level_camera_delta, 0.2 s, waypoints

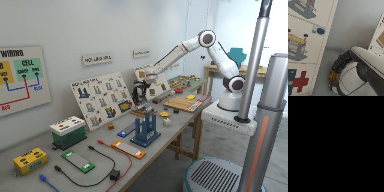R -52 504 1294, -13 99 2, -41 -7 91, 38, tips 21 37 176, 34 96 178, 9 96 178, -14 57 94, -30 56 85. Base. Camera 527, 0 33 94, 100 0 0

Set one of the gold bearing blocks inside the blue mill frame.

R501505500500499500491t500505500i500495500m500496500r500500500l501500500 B501499500
